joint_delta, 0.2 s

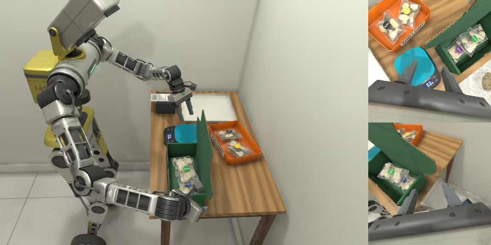R joints 34 42 5 61 -104 87 -69, 546 -429 161, 47 56 -68, 76 -65 0, 59. L joints 50 20 -48 100 -135 90 15, 507 37 184, 36 -30 -88, -65 -76 0, 59. Torso joints 469. Base. Camera 452 -982 971, 4 77 -63, 100 1 7

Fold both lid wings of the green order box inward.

R517488484492491491506500 L508481492468490489498500 B500500500
